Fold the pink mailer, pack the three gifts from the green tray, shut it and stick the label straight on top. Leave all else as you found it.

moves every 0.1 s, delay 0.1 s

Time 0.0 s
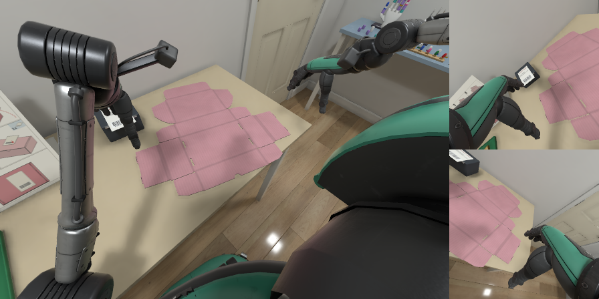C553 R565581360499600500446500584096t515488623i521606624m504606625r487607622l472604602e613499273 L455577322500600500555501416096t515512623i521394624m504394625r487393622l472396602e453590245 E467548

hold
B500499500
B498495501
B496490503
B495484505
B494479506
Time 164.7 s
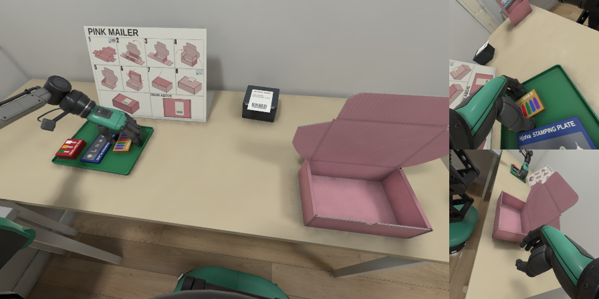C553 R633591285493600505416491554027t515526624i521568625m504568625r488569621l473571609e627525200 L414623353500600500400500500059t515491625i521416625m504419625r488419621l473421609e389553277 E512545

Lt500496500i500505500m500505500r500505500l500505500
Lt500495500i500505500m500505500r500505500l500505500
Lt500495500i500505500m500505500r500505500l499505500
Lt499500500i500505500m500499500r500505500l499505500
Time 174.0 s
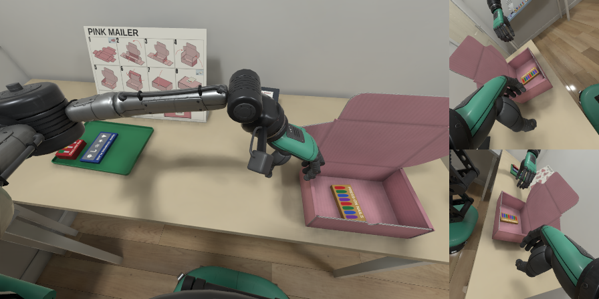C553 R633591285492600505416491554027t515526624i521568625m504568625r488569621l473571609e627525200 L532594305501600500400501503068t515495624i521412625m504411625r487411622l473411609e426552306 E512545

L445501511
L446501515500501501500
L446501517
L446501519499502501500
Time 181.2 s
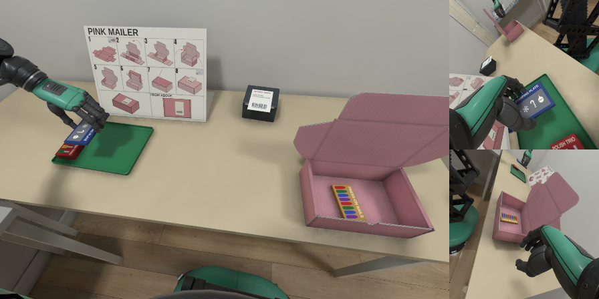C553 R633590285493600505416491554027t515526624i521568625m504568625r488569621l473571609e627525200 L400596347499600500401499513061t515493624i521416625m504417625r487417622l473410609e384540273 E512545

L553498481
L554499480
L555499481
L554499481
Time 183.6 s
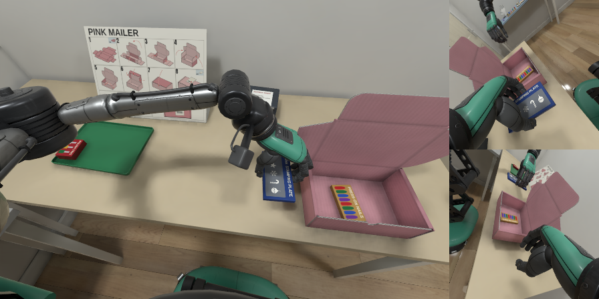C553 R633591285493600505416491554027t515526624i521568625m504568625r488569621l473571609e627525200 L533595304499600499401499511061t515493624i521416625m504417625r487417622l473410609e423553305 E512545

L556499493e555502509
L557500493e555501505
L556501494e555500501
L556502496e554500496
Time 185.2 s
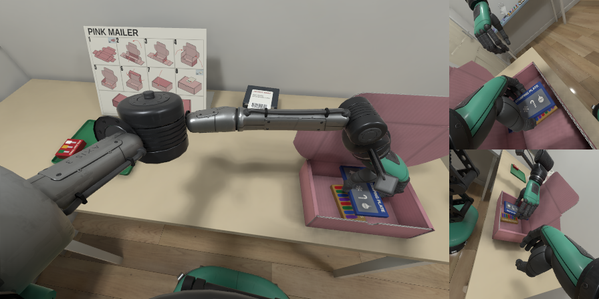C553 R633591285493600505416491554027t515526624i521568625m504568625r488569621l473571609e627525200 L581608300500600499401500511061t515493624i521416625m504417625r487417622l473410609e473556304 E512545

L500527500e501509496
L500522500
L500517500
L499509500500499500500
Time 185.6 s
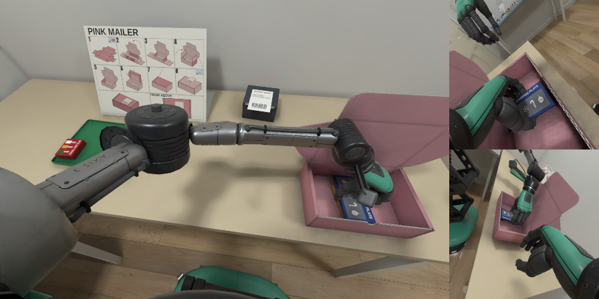C553 R633591285493600505416491554027t515526624i521568625m504568625r488569621l473571609e627525200 L581618300500600499401500511061t515493624i521416625m504416626r487417622l473410609e474560302 E512545

L499503500
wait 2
Lt500493500i499504500m500503500r500501500
Lt501500500i500501500m500501500r500501500
Lt500501500i500499500m500499500r500499500l500499500
Lt500501500i500498500m500498500r500498500l500498499
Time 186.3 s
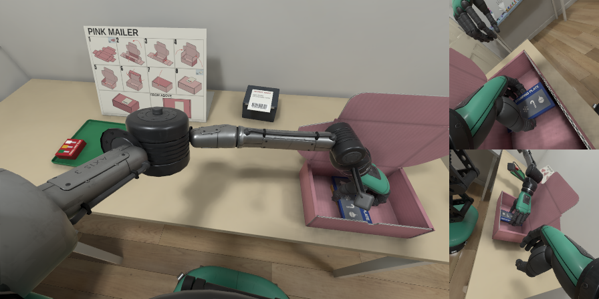C553 R633591285493600505416491554027t515526624i521568625m504568625r488569621l473571609e627525200 L581620300500600500401500511063t515494624i521416625m504416626r487417622l473410609e474561301 E512545

L500500500t500501500i500497500m500497500r500497500l500497499
Lt500502500i500497500m500497500r500497500l500496499
Lt500508500i500491500m500491500r500490500l499493497
Lt500506500l499494497
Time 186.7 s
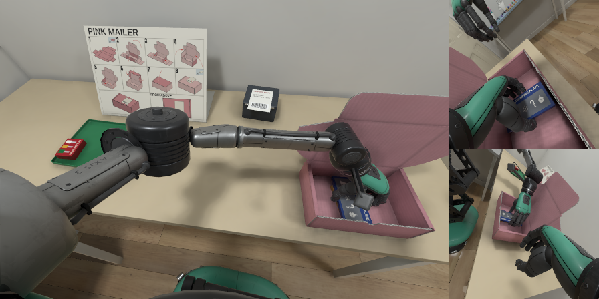C553 R633590285493600505416491554027t515526624i521568625m504568625r488569621l473571609e627525200 L581620300500600500401500511069t515496624i521412625m504413626r487413622l473408608e474562301 E512545

Lm500494500r500493500l499496498
Ll499497499
L499490500
L498474500
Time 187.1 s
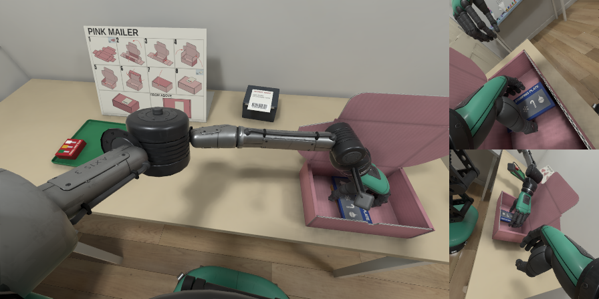C553 R633590285493600505416491554027t515526624i521568625m504568625r488569621l473571609e627525200 L581620300500600499401500511081t515502624i521405625m504405626r487404622l473405607e474562301 E512545

L498461501
L497456501
L489461501
L475469502e476485512
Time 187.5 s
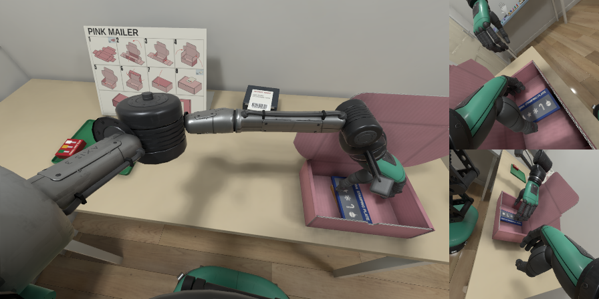C553 R633590285493600505416491554027t515526624i521568625m504568625r488569621l473571609e627525200 L580605300500600500401500511082t515502624i521405625m504405626r487404622l472403606e472556304 E512545

L462477502e464489513
L455481503e456492512
L451487503e453496508
L449492504e451497504
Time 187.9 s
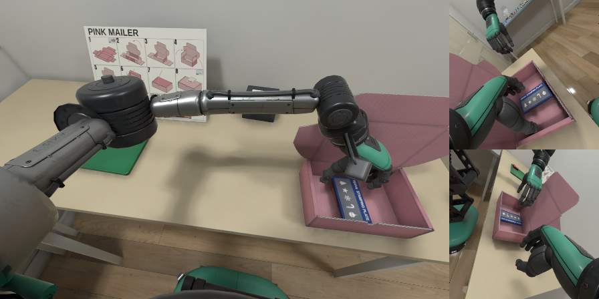C553 R633591285492600505416491554027t515526624i521568625m504568625r488569621l473571609e627525200 L565595301501600500401501510082t515502624i521405625m504405626r487404622l472403606e459552309 E512545

L449496505e450498500
L449499506
L448500506
L448501506
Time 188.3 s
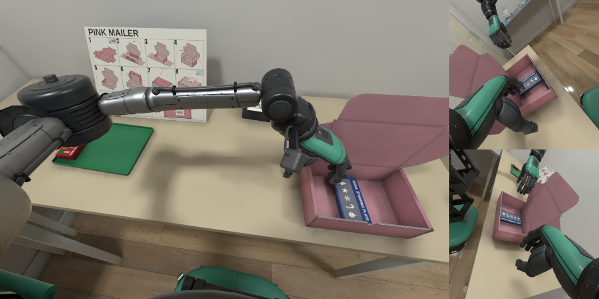C553 R633591285492600505416491554027t515526624i521568625m504568625r488569621l473571609e627525200 L544594303501600500401501510082t515502624i521405625m504405626r487404622l472403606e439551309 E512545

L448501507
L448500507
L447501508500497501500t500505500i500494500m500494500r500495500l500496498e449493478
L446501510500490501500t500506500i500495501r500494500e448489473
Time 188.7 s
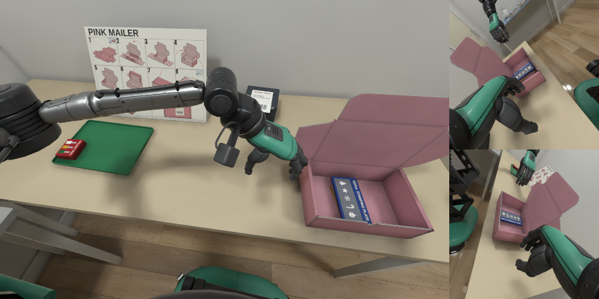C553 R633591285492600505416491554027t515526624i521568625m504568625r488569621l473571609e627525200 L523594306501600500401501510082t515502624i521405625m504405626r487404622l472403606e418551303 E512545

L444502512500485500500i500496500
L444501513499483500500i500499500l500498499
L443501513499483501500
L444501513500483501500
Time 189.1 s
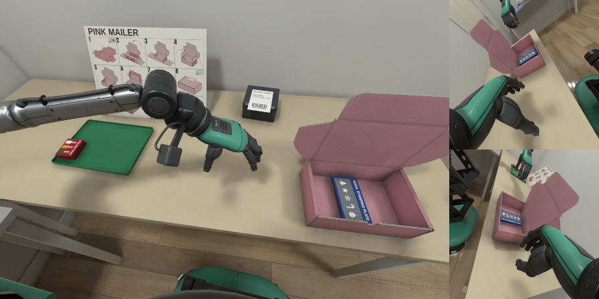C553 R633591285492600505416491554027t515526624i521568625m504568625r488569621l473571609e627525200 L500594310501600500401501489094t515508624i521399625m504399626r487398622l472400605e397546289 E512545

L444502512500483501500
L445501512500483500500
L445501513499483500500
L445501513499483500500
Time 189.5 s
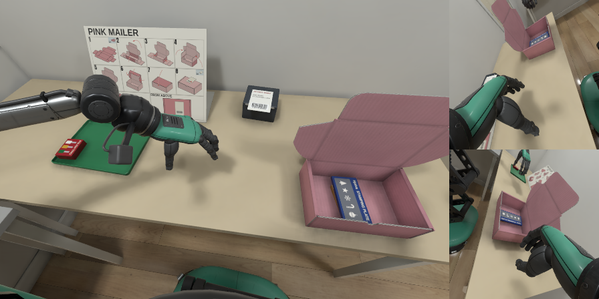C553 R633591285492600505416491554027t515526624i521568625m504568625r488569621l473571609e627525200 L477594315502600500406502466094t515508624i521399625m504399626r487398622l472399604e382539270 E512545

L444501513500483501500
L444501512500483501500
L444501512500483501500e493485460
L444502512499483500500
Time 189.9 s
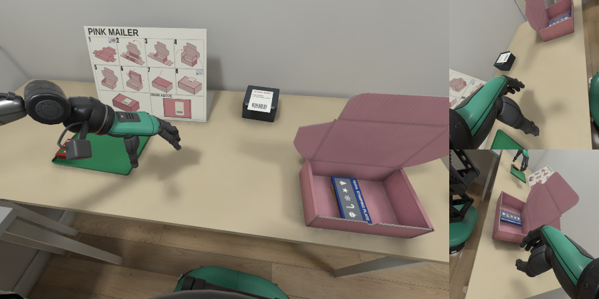C553 R633591285492600505416491554027t515526624i521568625m504568625r488569621l473571609e627525200 L454595320501600500417501444094t515508624i521399625m504399626r487398622l472399604e376530251 E512545

L444501513500483500500
L444502513500483501500
L444501513500483501500
L444501513499483500500
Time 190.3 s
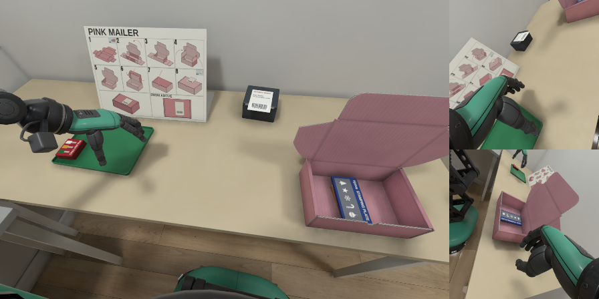C553 R633591285493600505416491554027t515526624i521568625m504568625r488569621l473571609e627525200 L431596326501600500433501426094t515508624i521399625m504399626r487398622l472399604e375525238 E512545

L444501513500483500500
L444501513500483500500e501499489
L444501512500483501500e501500493
L445501513500483501500e500501496
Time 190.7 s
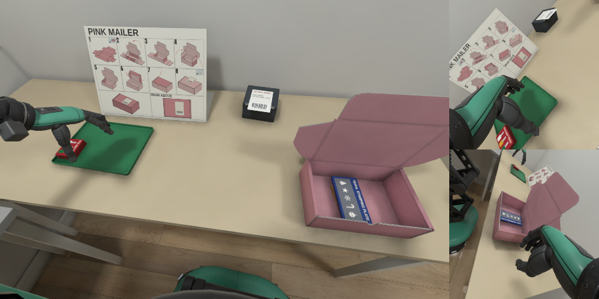C553 R633591285493600505416491554027t515526624i521568625m504568625r488569621l473571609e627525200 L408596330502600500453501412094t515508624i521399625m504399626r487398622l472399604e376523232 E512545

L444501513500483501500e500500500
L444501513500483500500e500500502
L444502512500483500500e499503505
L445501513500483501500
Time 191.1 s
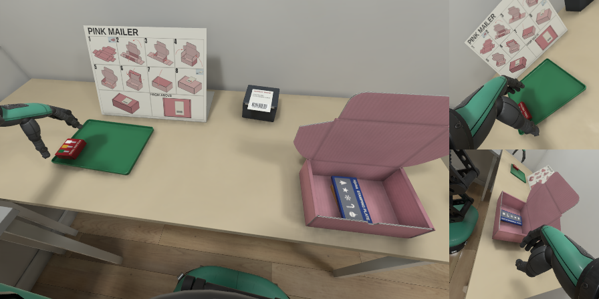C553 R633590285493600505416491554027t515526624i521568625m504568625r488569621l473571609e627524200 L385596335502600500476501403094t515508624i521399625m504399626r487398622l472399604e376523232 E512545

L457500510500486501500
L478501505
hold
L501499500
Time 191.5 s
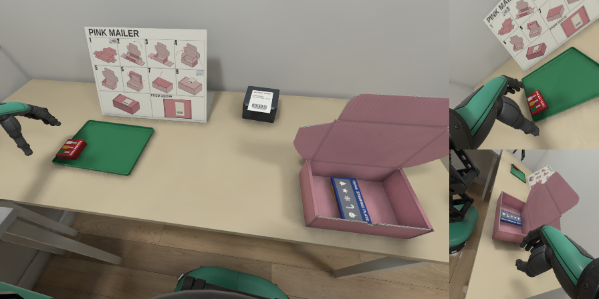C553 R633591285493600505416491554027t515526624i521568625m504568625r488569621l473571609e628525200 L371597339502600500491500400094t515508624i521399625m504399626r487398622l472399604e376525235 E512545

hold
hold
hold
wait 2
L501517514500499500500
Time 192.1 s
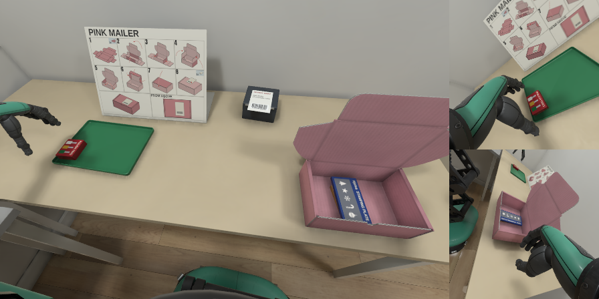C553 R633591285493600505416491554027t515526624i521568625m504568625r488569621l473571609e628525200 L371597338501600500491500400094t515508624i521399625m504399626r487398622l472399604e375525235 E512545

L500535526
L501548525500499501500
L500548515
L501540505
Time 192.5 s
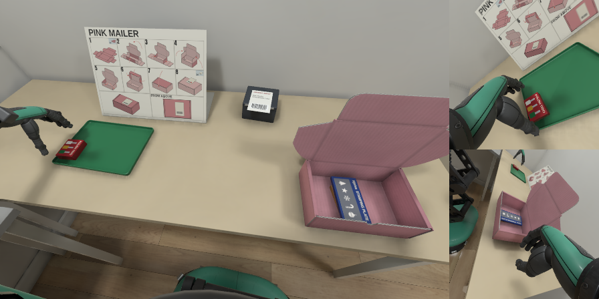C553 R633591285493600505416491554027t515526624i521568625m504568625r488569621l473571609e627525200 L371608346501600500492500400094t515508624i521399625m504399626r487398622l472399604e375529244 E512545

L500529500
L500515499
hold
hold
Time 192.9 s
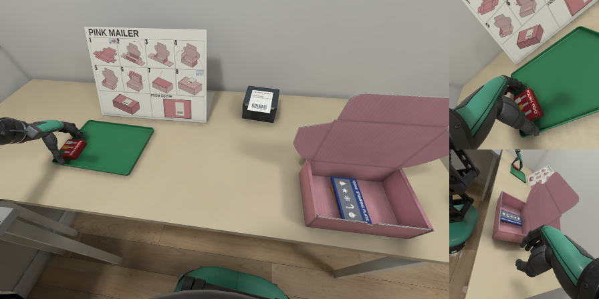C553 R633591285493600505416491554027t515526624i521568625m504568625r488569621l473571609e627525200 L371621347500600500492500400094t515508624i521399625m504399626r487398622l472399604e376532251 E512545

Lt500497500i500503500m500502500r500502500l500502501
Lt500495500i500505500m500504500r500504500l500504502
Lr500504500
Lt500495500i500504500m500504500r500504500l500503501
